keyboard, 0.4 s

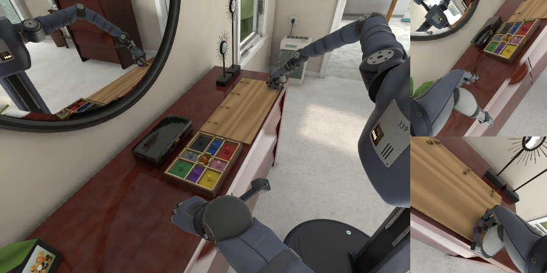R 342 674 1160, 1 100 0, -88 1 47, 9, tips 18 29 106, 18 63 107, 7 44 72, -9 40 63, -21 40 58. L -50 510 262, 0 100 0, 64 0 -77, 96, tips 15 12 123, 21 -106 124, 4 -106 125, -13 -107 122, -28 -104 102. Base. Camera 1461, -6 65 76, 100 9 0

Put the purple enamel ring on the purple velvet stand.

R> x9 thumb 0 2 0 index -1 -1 0 middle 0 0 -4 ring -1 0 -4 little 0 0 -3
